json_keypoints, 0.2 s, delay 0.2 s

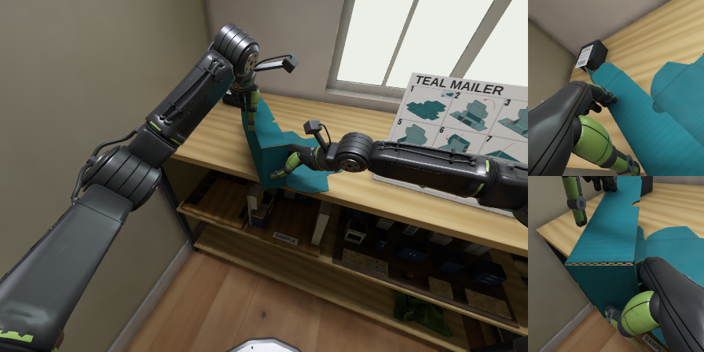R 518 -46 919, -9 71 -70, 100 6 -6, 17, tips 16 37 122, 21 69 125, 4 68 125, -13 68 121, -27 64 109. L 637 8 1023, 4 -1 -100, -100 3 -4, 92, tips 15 6 125, 21 -100 126, 4 -103 125, -13 -100 122, -27 -98 105. Base. Camera 101 -5 1311, 72 -3 -69, -4 -100 0
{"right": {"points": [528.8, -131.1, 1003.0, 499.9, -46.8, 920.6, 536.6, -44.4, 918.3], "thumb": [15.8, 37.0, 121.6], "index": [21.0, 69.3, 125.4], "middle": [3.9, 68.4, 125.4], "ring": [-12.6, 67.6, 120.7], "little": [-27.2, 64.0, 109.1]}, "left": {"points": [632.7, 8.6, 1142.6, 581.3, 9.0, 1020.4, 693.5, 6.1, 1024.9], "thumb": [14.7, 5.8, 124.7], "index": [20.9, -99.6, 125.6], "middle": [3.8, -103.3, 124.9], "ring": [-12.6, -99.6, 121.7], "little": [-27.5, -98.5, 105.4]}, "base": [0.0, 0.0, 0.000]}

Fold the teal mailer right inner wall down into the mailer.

{"right": {"points": [534.0, -131.5, 1002.2, 513.7, -46.7, 919.2, 533.9, -45.5, 917.9], "thumb": [19.9, 64.9, 108.7], "index": [20.7, 52.0, 120.5], "middle": [4.4, 59.5, 122.4], "ring": [-12.6, 65.6, 120.7], "little": [-27.2, 63.0, 109.1]}, "left": {"points": [637.6, 10.0, 1130.0, 581.9, 10.4, 1010.3, 692.2, 7.7, 1009.8], "index": [20.9, -99.2, 125.6], "middle": [3.4, -98.8, 127.0], "ring": [-12.6, -99.8, 121.6], "little": [-27.7, -99.9, 104.7]}, "base": [0.1, 0.0, 0.000]}
